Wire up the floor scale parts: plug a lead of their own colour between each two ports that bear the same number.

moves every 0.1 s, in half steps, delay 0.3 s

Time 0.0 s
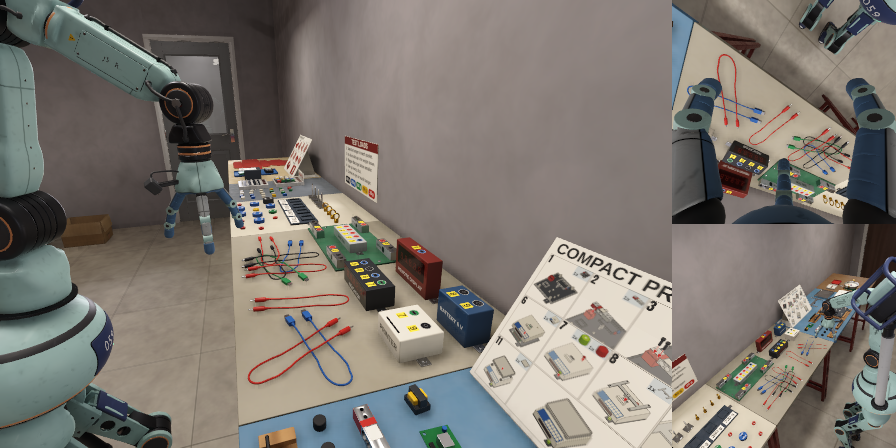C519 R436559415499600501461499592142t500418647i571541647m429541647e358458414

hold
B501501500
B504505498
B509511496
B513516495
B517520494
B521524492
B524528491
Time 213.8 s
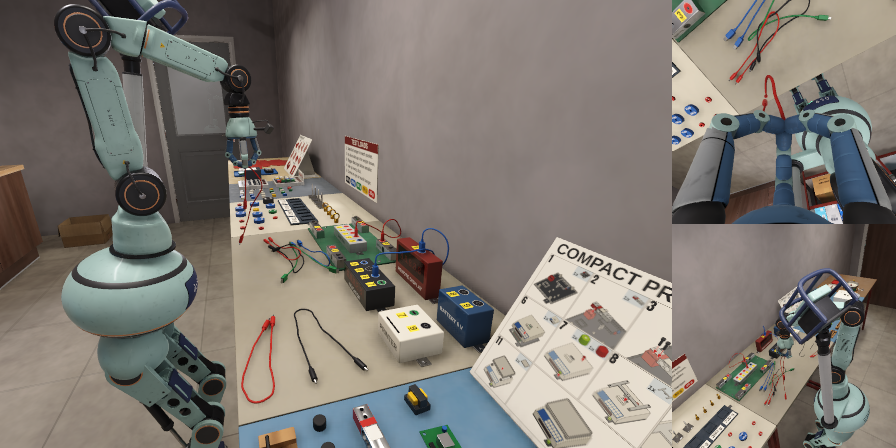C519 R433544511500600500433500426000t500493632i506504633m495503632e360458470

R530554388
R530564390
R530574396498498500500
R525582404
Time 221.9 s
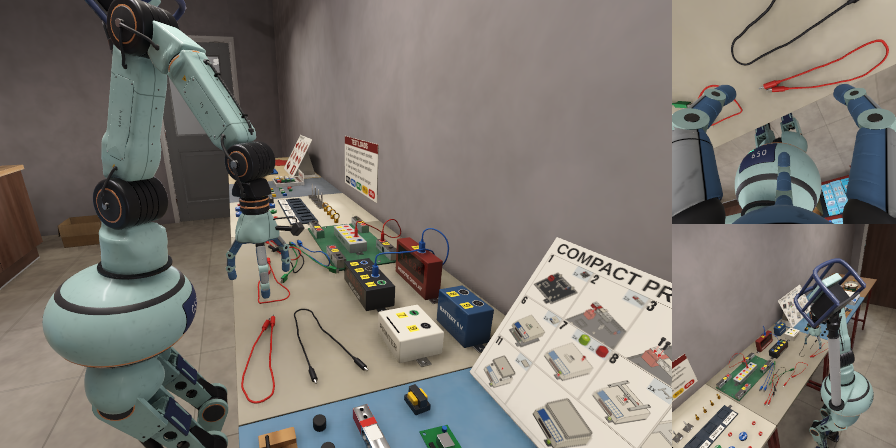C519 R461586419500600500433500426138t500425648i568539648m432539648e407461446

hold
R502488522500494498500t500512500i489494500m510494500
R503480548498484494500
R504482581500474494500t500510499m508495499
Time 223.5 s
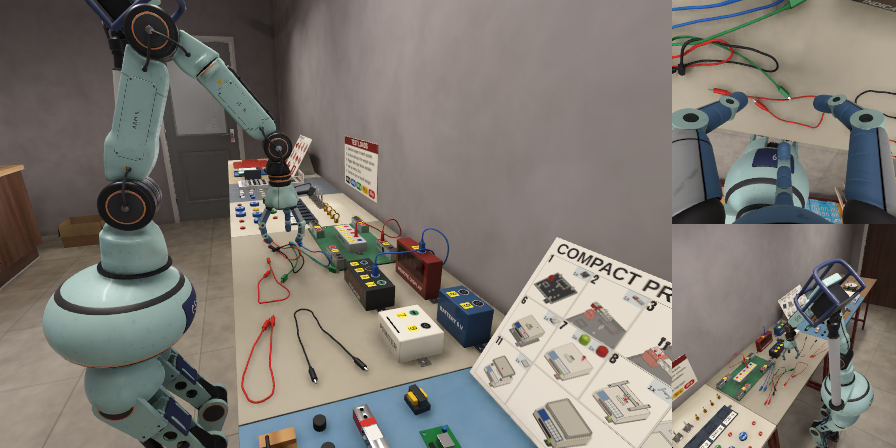C519 R466586486500600506503506400074t500449647i537521647m463521647e410463461

R510528619506472498500t500512500i495497500m505497500
R510534619506474498500t500512500
R510538615506478498500t500508498i486492495m514492495
R510548613504482500500t500504500i498499500m501499500
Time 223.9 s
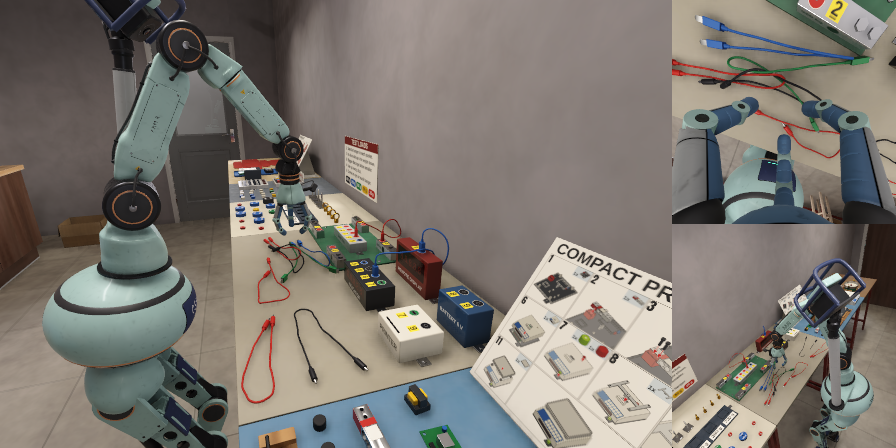C519 R468591512498600508525508404050t500463647i527515647m473515647e419469473

R509558603504484500500t500510497i489493495m511493495
R507556571502490502500t500501501i505503502m495503502
R503544536500494502500
R501526512
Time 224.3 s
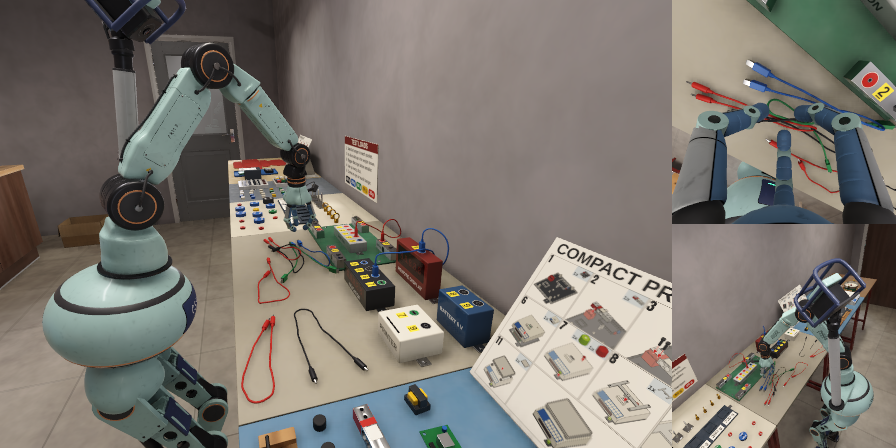C519 R469600537497599510540510409031t500473646i519511645m481511645e427480488

hold
R500502500t500499500
hold
hold
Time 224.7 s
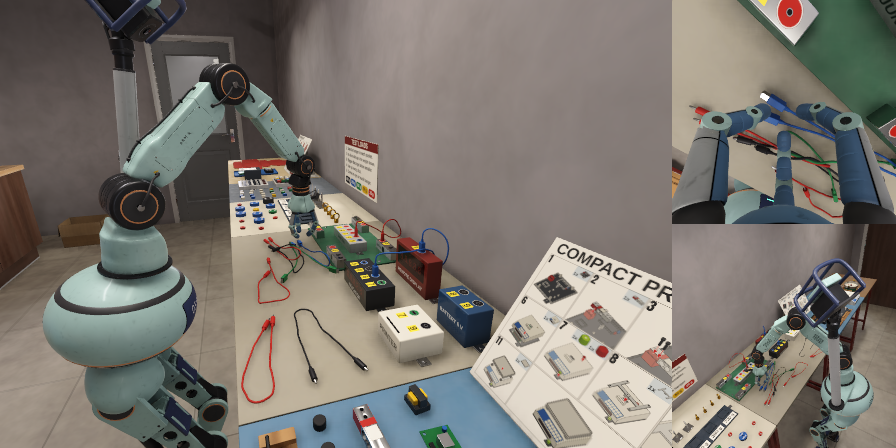C519 R470608545495599509544510411036t500474647i523513647m477513647e430485493

hold
Rt500489500i492495500m508495500
hold
Rt500492500
hold
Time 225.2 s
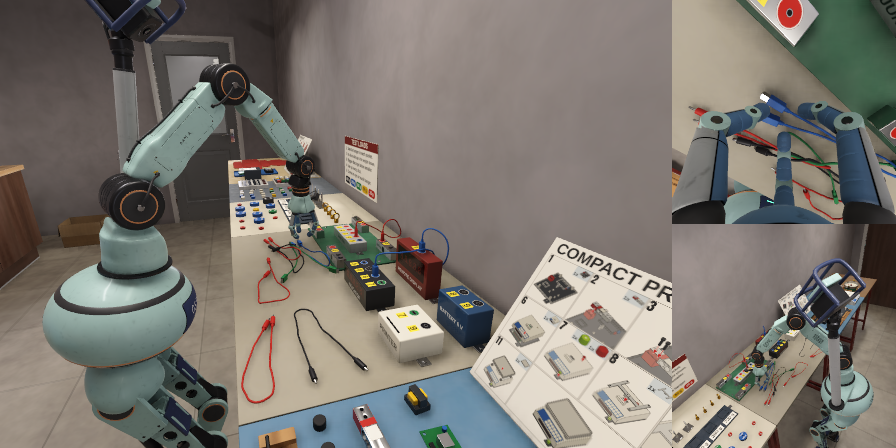C519 R470608545495599510544511411037t500470647i522513647m478513647e431485493

hold
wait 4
R498514500500504500500
R496528500500506500500
R496532502500506500500
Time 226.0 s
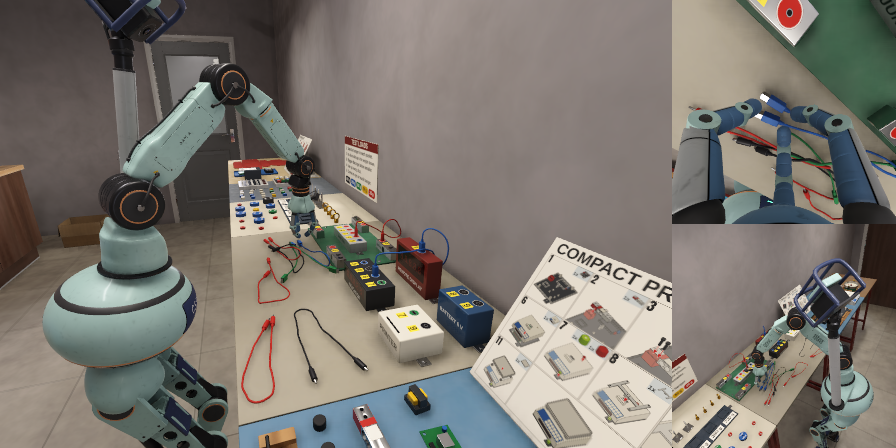C519 R470608545495599510544511411032t500463647i515508647m485509647e431485493

R496530502500506500500
R498526500
R500520500
R500514500
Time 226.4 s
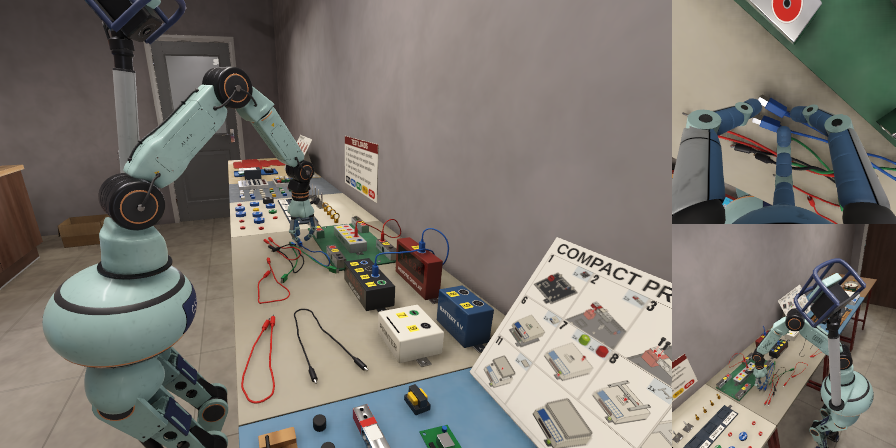C519 R469613545496599510540511409032t500463647i515508647m485509647e432488495

R500512500
R500510498
hold
hold
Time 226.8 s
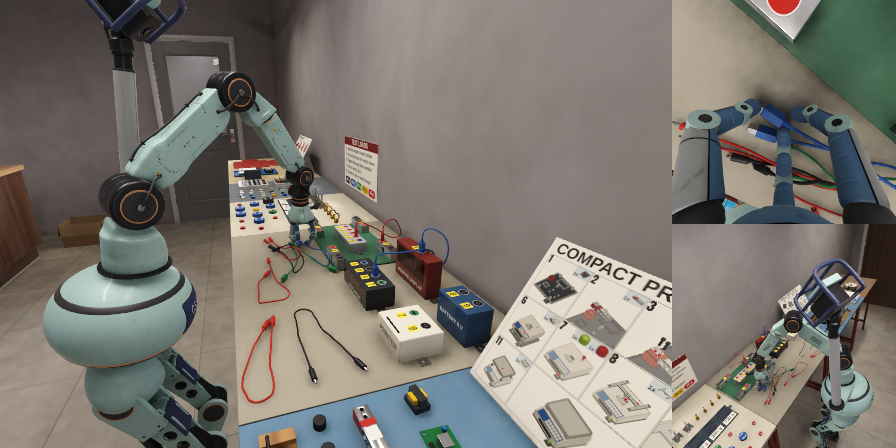C519 R469617545496599510539511409032t500463646i515508647m485509647e433489496

Rt500501501
Rt500501502
hold
Rt500501502
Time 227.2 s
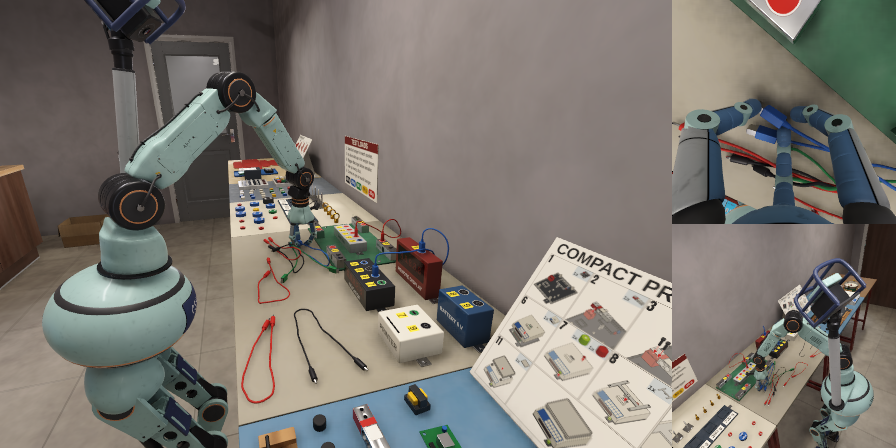C519 R469617545496599511539512409032t500463647i515508647m485509647e434489496

Rt500501501
Rt500501500
Rt500499499
Rt500499498
Rt500498498
hold
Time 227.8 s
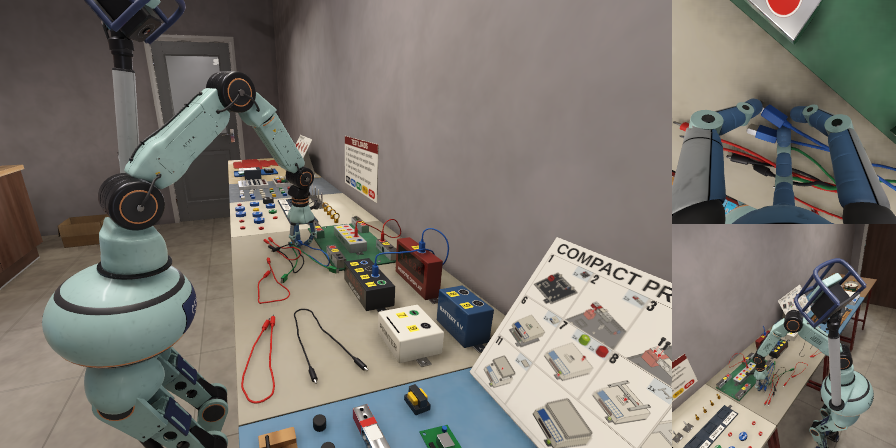C519 R469617545496599511539512409031t500463647i515508647m485509647e434489496

Rt500499501
Rt500501503
Rt500502504
Rt500503504
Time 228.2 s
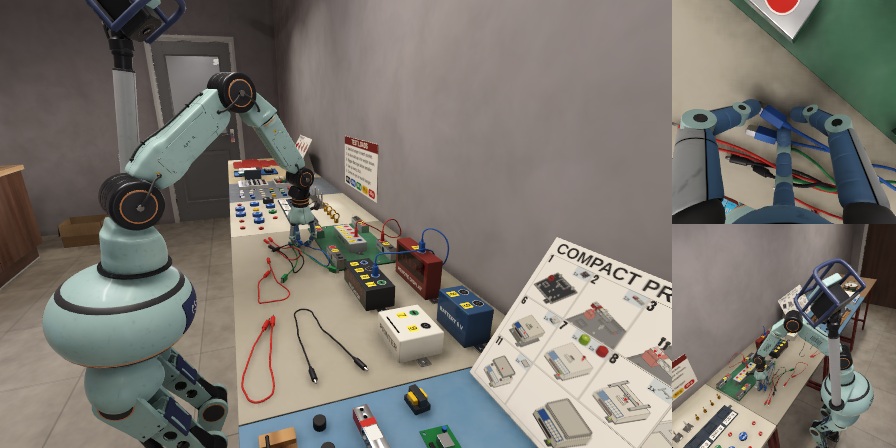C519 R469617545496599511539512409032t500462645i515508647m485508647e434490496

hold
Rt500501502
Rt500499499
Rt500498497
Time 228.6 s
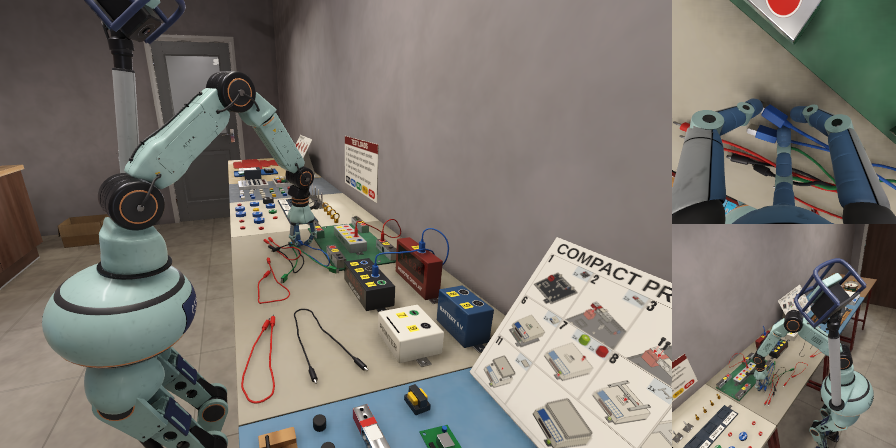C519 R469617545496599511539512409031t500464648i515508647m485508647e433489496

Rt500496495
Rt500496496
Rt500497498
Rt500500501
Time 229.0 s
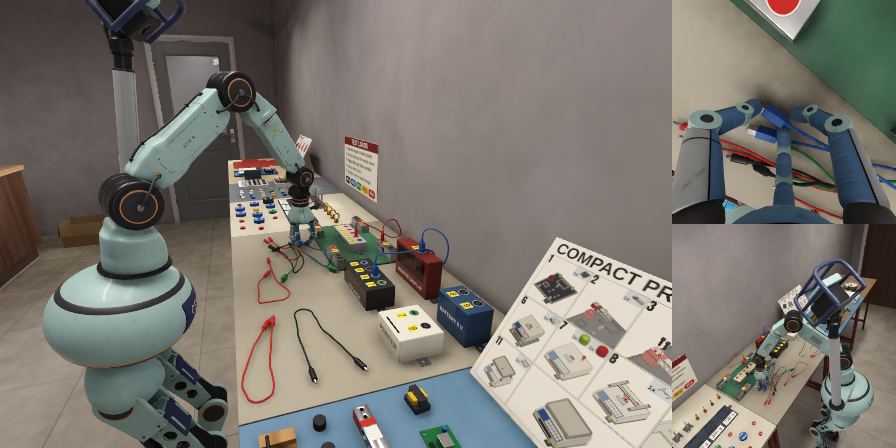C519 R469617545496599511539512409032t500463645i515508647m485508647e434489496

Rt500502503i500501500m500501500
hold
Rm499501500
hold
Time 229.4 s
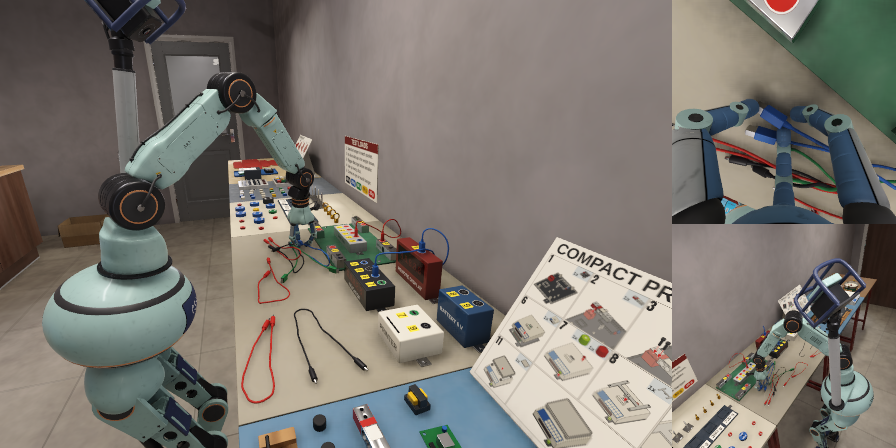C519 R469617545496599510539511409032t500461644i515508647m485508647e434490496

hold
Rm500499500
hold
hold
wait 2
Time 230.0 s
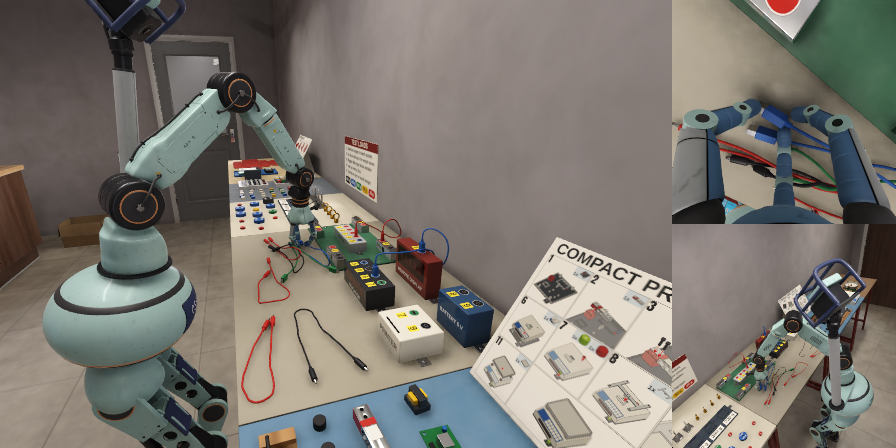C519 R469617545496599511539512409032t500462645i515509647m485508647e434489496

hold
hold
hold
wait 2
Ri497498500m504498500
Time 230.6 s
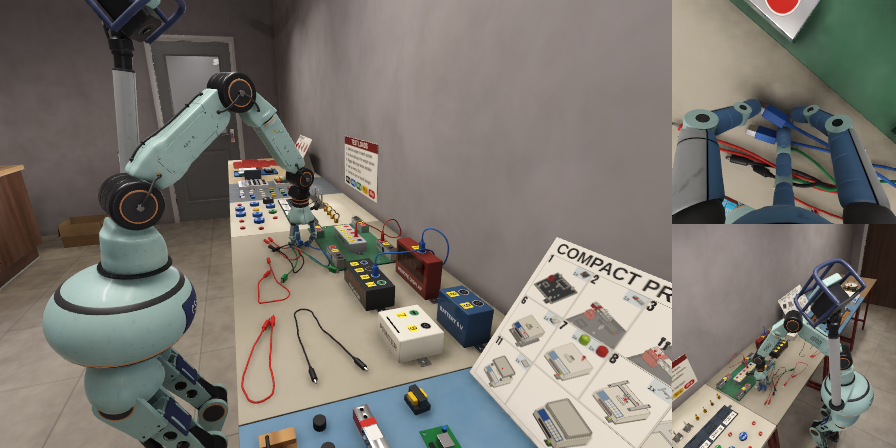C519 R469617545496599511539512409032t500462645i515509647m485508647e434489496

Ri487492495m513493495
Ri487492494
Ri487492493m513493493
Ri485492490m515493491
hold
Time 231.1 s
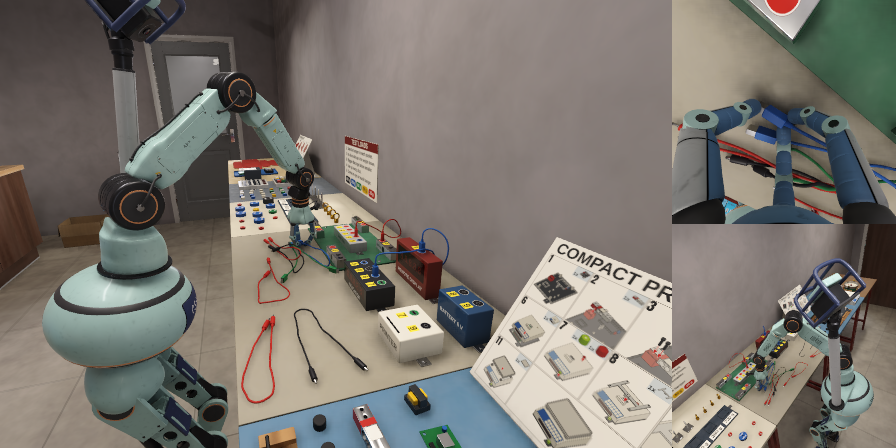C519 R469617545496599511539512409025t500462646i511506646m490505645e434489496

Ri486493491
hold
Rt500504499m514496492
Rt500505499
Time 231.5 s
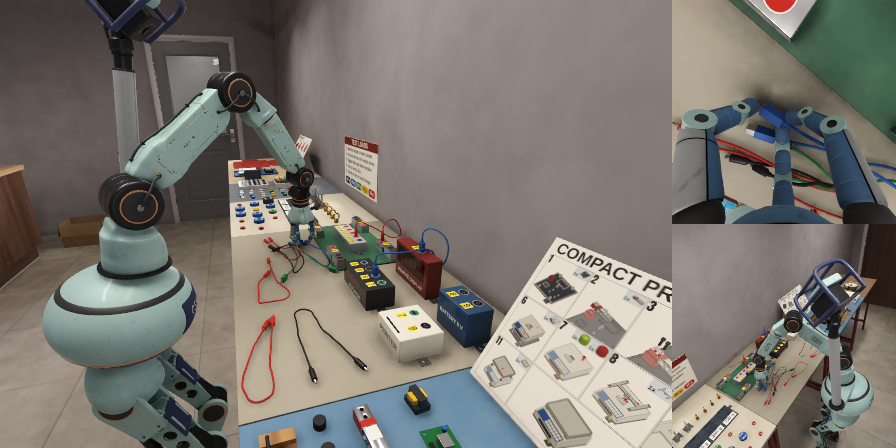C519 R469617545496599511539512409024t500459646i510504644m491503644e434489496

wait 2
R498484500
R498462500
R500450500
R500452500t500501500
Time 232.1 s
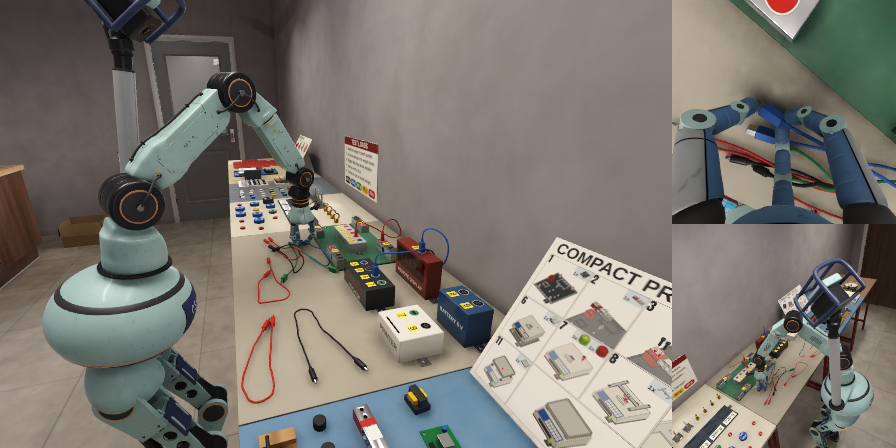C519 R469617545496599511539512409022t500459646i509503644m493503644e433489495

R500470500
R500490500
hold
hold
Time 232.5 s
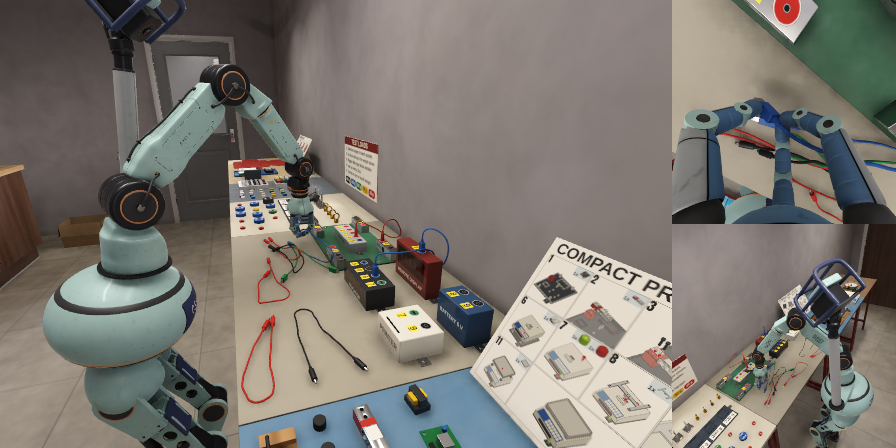C519 R469607545496599510539511409015t500463645i506499642m496500641e430484492

hold
hold
hold
Rt500510501
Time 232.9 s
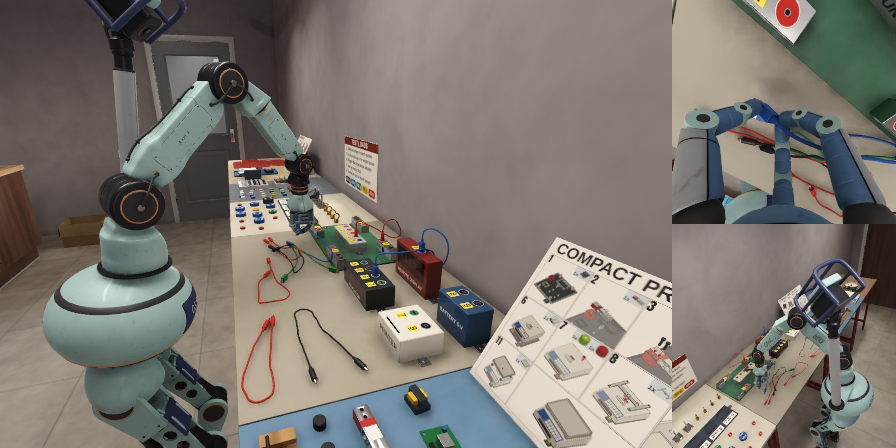C519 R469606545496599510539511409015t500463645i506499641m496500641e430484492

Rt500511502
Rt500512501
Rt500512501
Rt500513500
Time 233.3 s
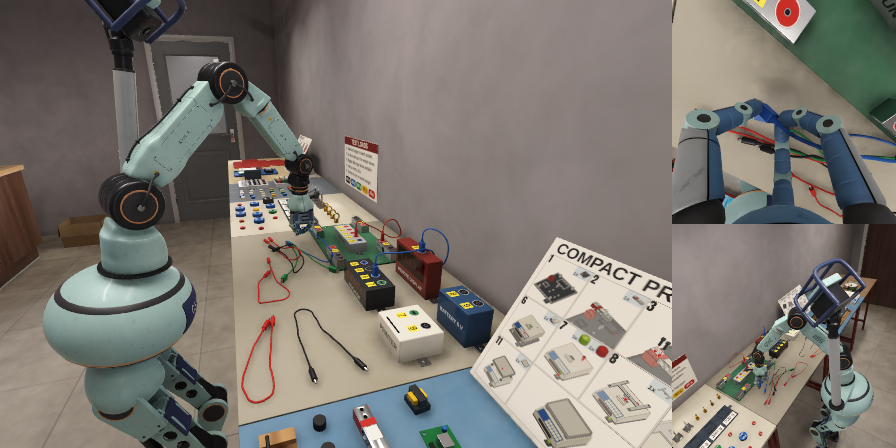C519 R469607545496599510539511409013t500468646i506499642m495500642e430484492

Rt500515499
Rt500520494
Rt500522490
Rt500516491m509492493
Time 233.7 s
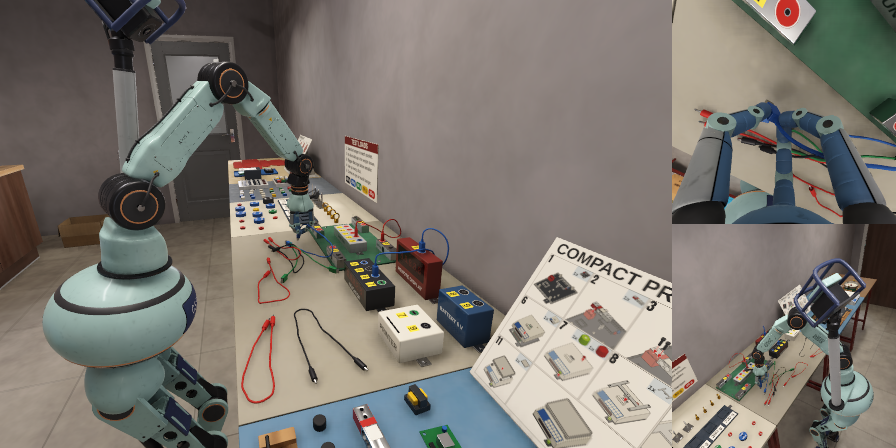C519 R469607545496599510539511409007t500477650i506499642m496504643e430484492

Rt500508493i492497495
Rt500500496i492497495
Rt500496500
Rt500496501
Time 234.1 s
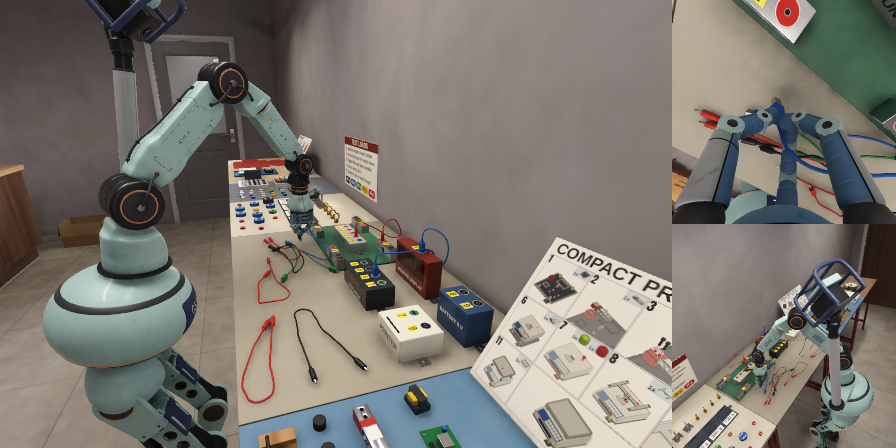C519 R469607545496599510539511409000t500488645i502499640m497509643e430484492

Rt500498502
Rt500499501
hold
hold
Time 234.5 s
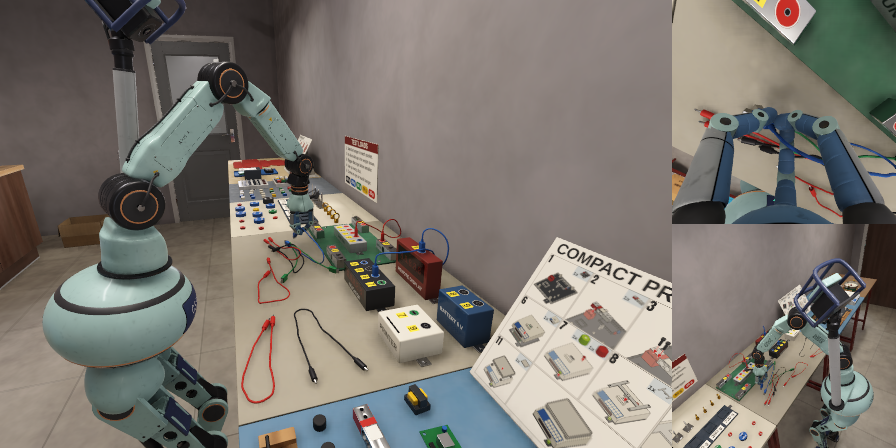C519 R469607545496599510539511409004t500481646i500495638m498506642e430484492

hold
hold
hold
hold
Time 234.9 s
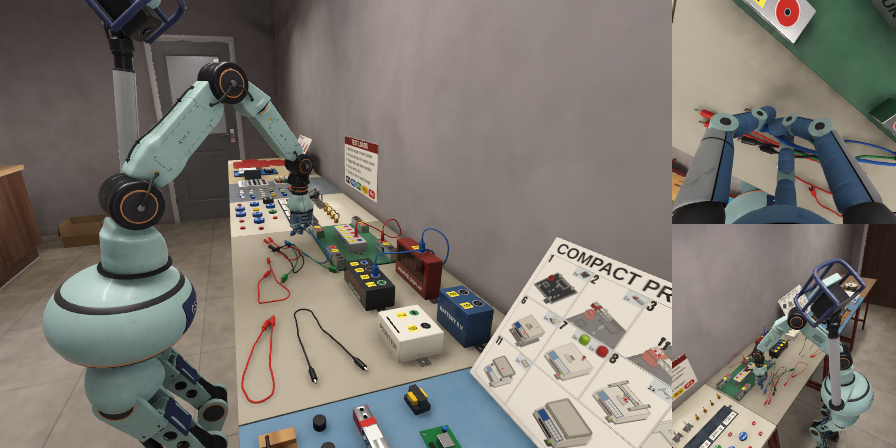C519 R469607545496599510539511409006t500481646i495492633m500504641e430484492

hold
hold
hold
hold
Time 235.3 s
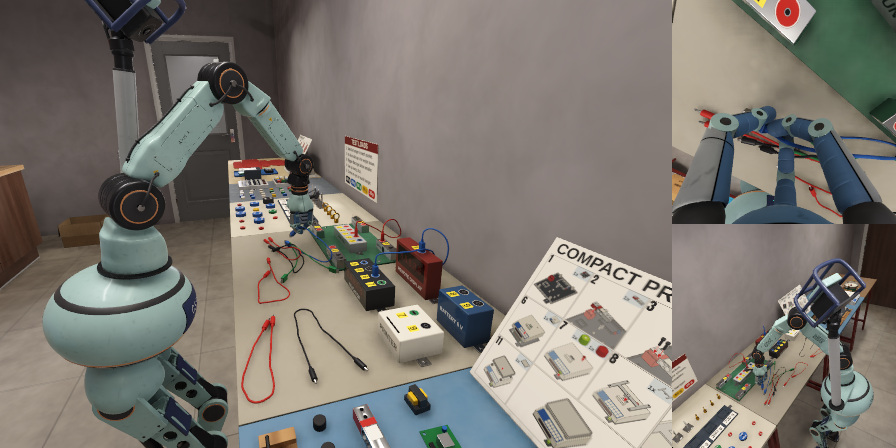C519 R469607545496599510539511409006t500481646i494492633m500504641e430484492

hold
hold
hold
hold
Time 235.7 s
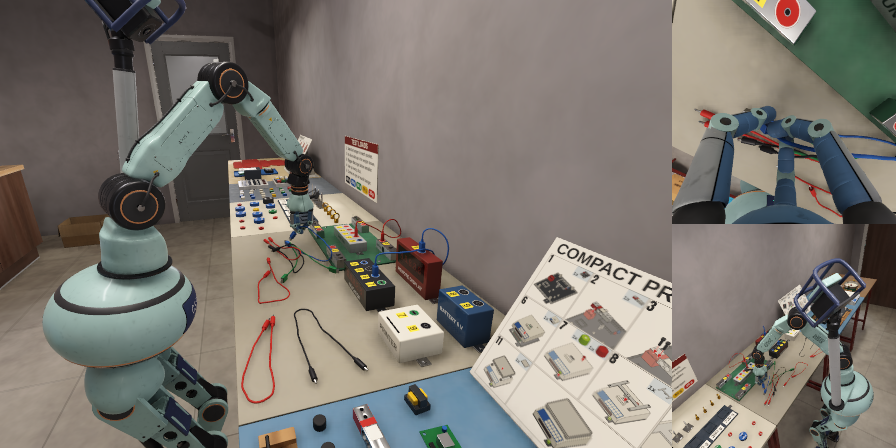C519 R469607545496599510539511409006t500481646i493492632m501503640e430484492

hold
hold
hold
hold
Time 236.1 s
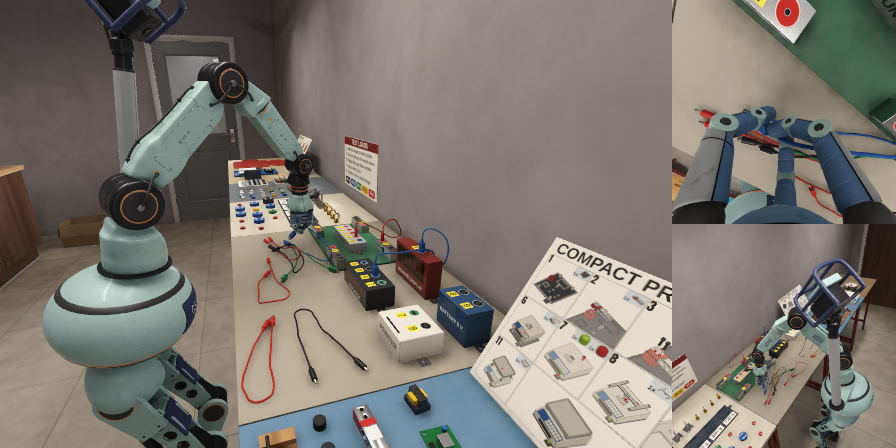C519 R469607545496599510539511409006t500481646i493492632m501503640e430484492

hold
R508502503
R518506503
R520514503
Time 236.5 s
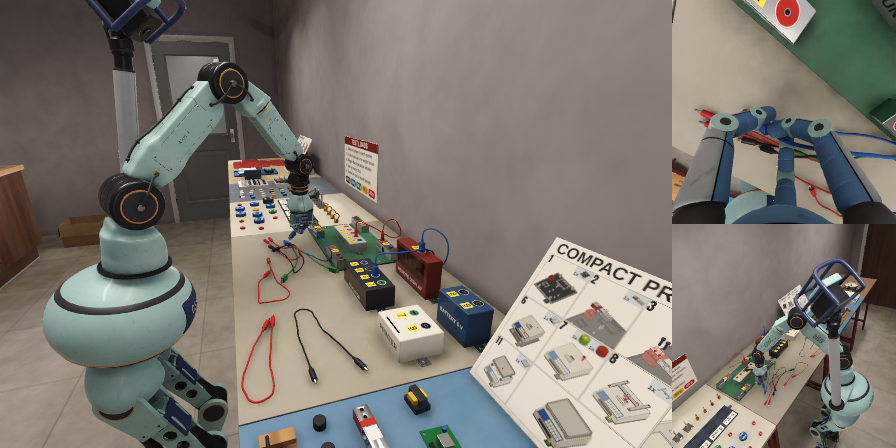C519 R469607545496599510539511409006t500481646i493492632m501503640e430484492

R518522501
R516528495
R513532491
R511530489
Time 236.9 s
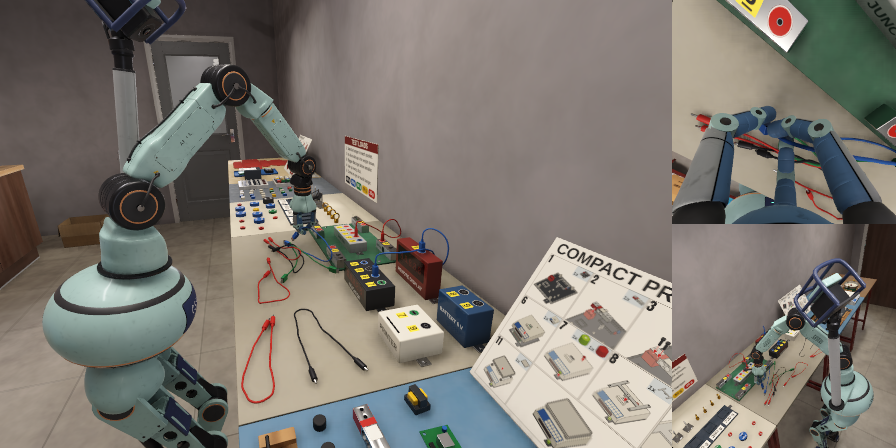C519 R472609545496599510539511409006t500481646i493492632m501503640e432487494

R507526490
R502516494
R502506498
hold
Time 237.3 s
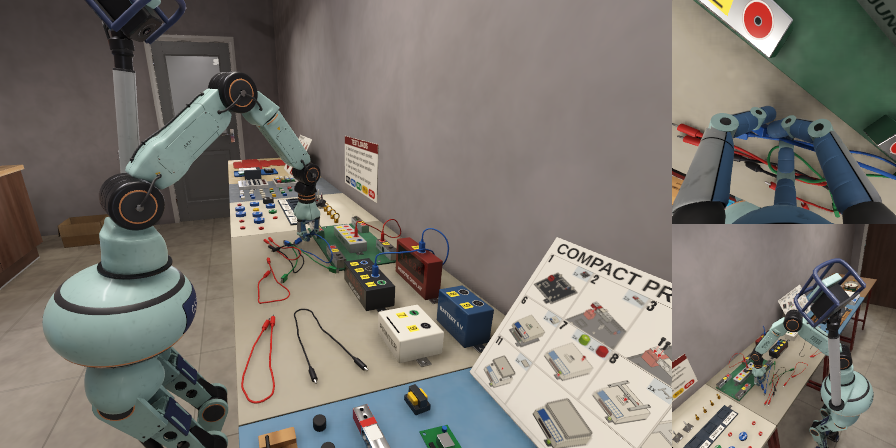C519 R475615544496599510539511409006t500481646i493492632m501503640e436491495

hold
Rt500498500i523517514m484506506
Rt500492500i540527515m469513507
Ri534523513m475510505
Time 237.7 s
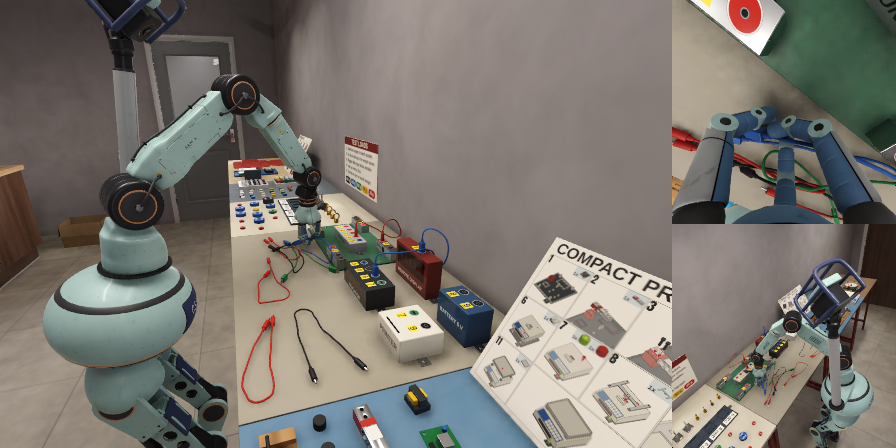C519 R475617543496599510539511409006t500481646i493492632m501503640e436491495

Ri515511504m488505502
Ri501501500
Rm501499500
R498496500i498499500
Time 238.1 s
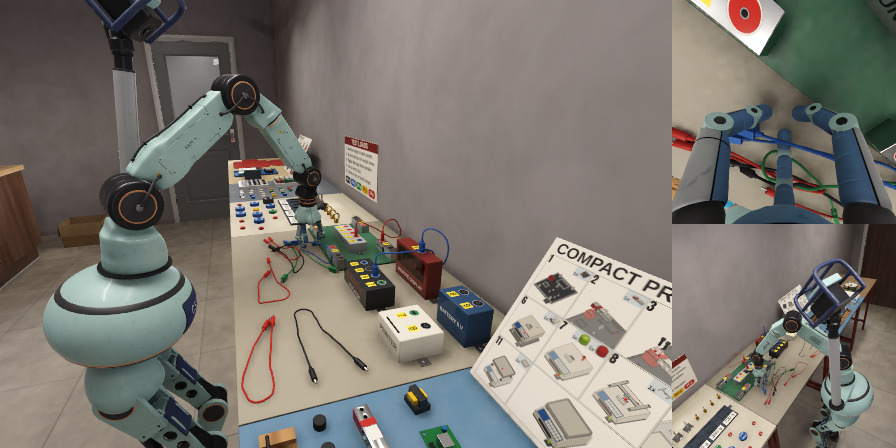C519 R475617543496599510539511409039t500474646i526514647m476514647e436491495

R496492502
R494484504
R492476505
R487468507
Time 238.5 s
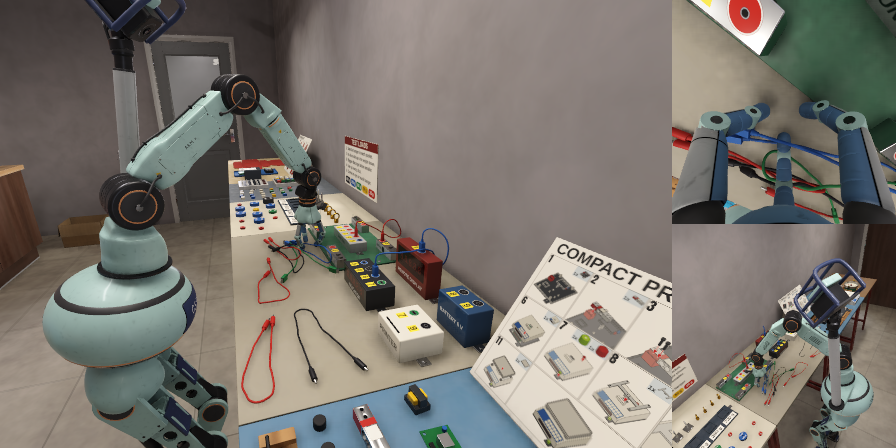C519 R475616543496599510539511409039t500473646i524514647m476514647e436490495

R487464507
R492474503
hold
hold
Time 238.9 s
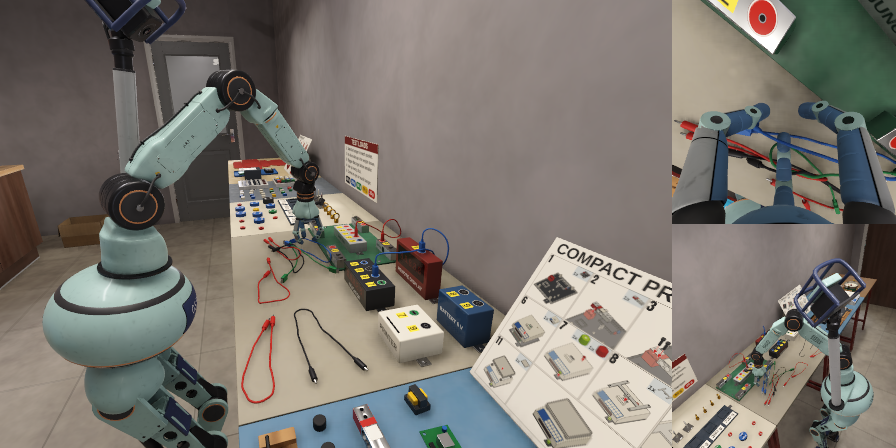C519 R473610544496599510539511409038t500473646i524514647m476514647e432486493

hold
hold
R514500503
R526504508
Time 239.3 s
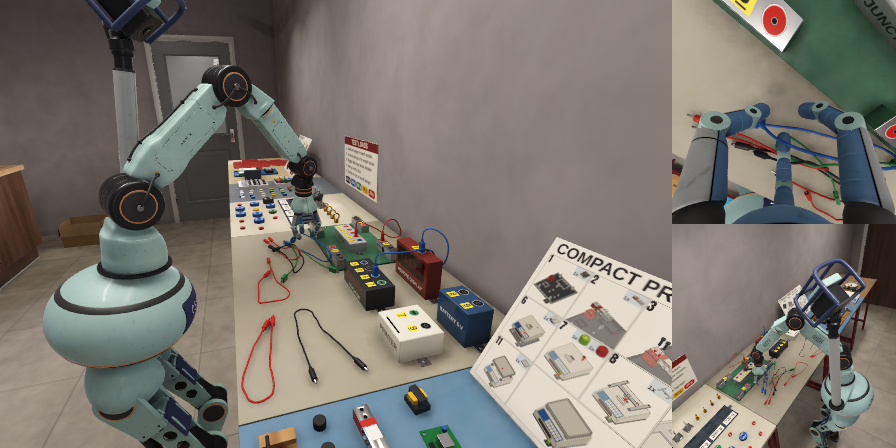C519 R472608545496599510539511409038t500473646i524514647m476514647e432486493

R526514506
R522524504
R514528501
R506530498
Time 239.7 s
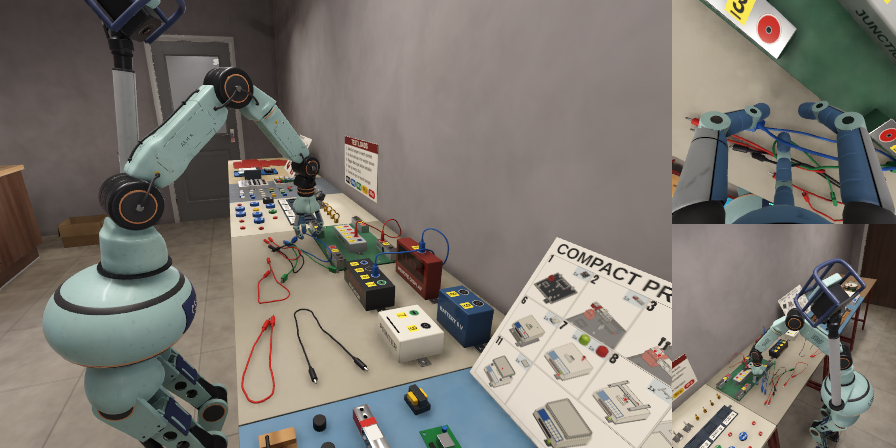C519 R476609546496599510539511409038t500473646i524514647m476514647e434489494

R502520498
hold
hold
hold
